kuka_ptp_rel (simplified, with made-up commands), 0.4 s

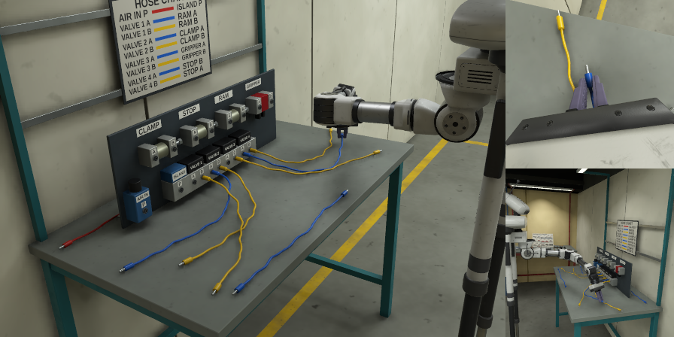R joints -7 87 99 84 -78 -53 -19, 759 -432 43, 23 -44 -87, -89 -46 0, 12. Torso joints 661. Base. Camera -54 1337 769, 53 -75 -41, -83 -56 -4

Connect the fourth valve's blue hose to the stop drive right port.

PTP_REL {A1 -10.62, A2 3.97, A3 -1.40, A4 8.60, A5 0.67, A6 -3.38, A7 -8.15}
GRIP(0.1)
SET_torso({t1 1.1})
